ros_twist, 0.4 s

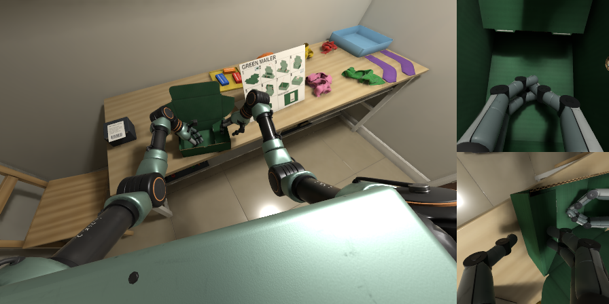R 598 -133 62, 15 47 -87, 16 86 49, 47, tips 0 -34 145, 12 30 146, -12 30 147. L 610 19 18, 0 -50 -86, -100 2 -2, 0, tips 0 3 143, 12 0 145, -12 4 139. Base. Camera 115 -16 671, 51 -12 -85, -23 -97 0

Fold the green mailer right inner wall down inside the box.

right_twist: {linear: {x: 0.019, y: 0.034, z: -0.033}, angular: {x: -0.43, y: 0.09, z: 0.33}}
right_gripper: {position: 0.035}
right_thumb: {thumb_x: 0.000, thumb_y: 0.018, thumb_z: -0.002}
right_index: {index_x: 0.000, index_y: -0.012, index_z: 0.000}
right_middle: {middle_x: 0.000, middle_y: -0.005, middle_z: -0.003}
left_twist: {linear: {x: 0.001, y: 0.001, z: -0.001}, angular: {x: 0.00, y: 0.00, z: 0.00}}
left_gripper: {position: 0.000}
left_thumb: {thumb_x: 0.000, thumb_y: 0.000, thumb_z: 0.000}
left_index: {index_x: 0.000, index_y: 0.000, index_z: 0.000}
left_middle: {middle_x: 0.000, middle_y: 0.000, middle_z: 0.000}
cmd_vel: {linear: {x: 0.000, y: 0.000}, angular: {z: 0.000}}
